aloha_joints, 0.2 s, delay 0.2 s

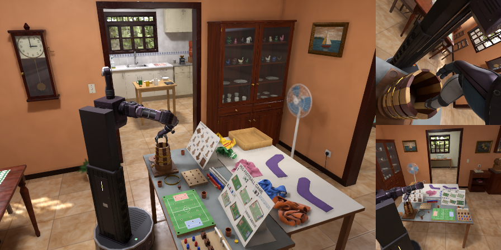R joints 87 100 -116 121 -63 67 65, 228 -306 256, 12 9 -99, -49 87 2, 61, tips 13 2 105, 20 76 106, 5 76 105, -8 33 55, -18 33 50. Torso joints 830. Base. Camera -1286 -1267 1127, 83 40 -38, 43 -90 -2
[1.511, 1.745, -2.020, 2.120, -1.104, 1.170, 1.127, 0.76, 0.013, 0.002, 0.105, 0.020, 0.076, 0.106, 0.005, 0.076, 0.105, -0.008, 0.033, 0.055, -0.018, 0.033, 0.050, 0.830, 0.000, 0.000, 0.000]

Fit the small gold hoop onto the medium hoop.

[1.496, 1.981, -1.966, 2.095, -1.068, 1.221, 1.077, 0.76, 0.013, 0.002, 0.105, 0.020, 0.076, 0.106, 0.005, 0.076, 0.105, -0.008, 0.033, 0.055, -0.018, 0.032, 0.049, 0.830, 0.000, 0.000, 0.000]
